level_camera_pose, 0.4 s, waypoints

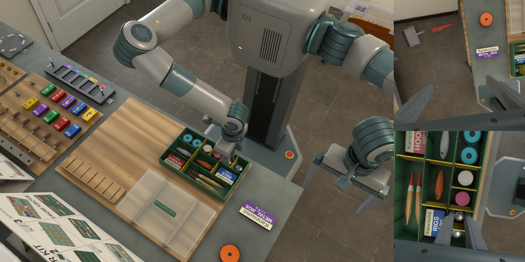R 95 1028 592, 0 100 1, 57 0 83, 23. L 333 795 354, 0 100 0, -82 0 57, 128. Base. Camera 1053, -1 82 57, 100 1 0
R524757398500600501557500583023 L583699339500600500418500557128 B500500500

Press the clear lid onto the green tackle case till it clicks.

R524753398500600500556500583038
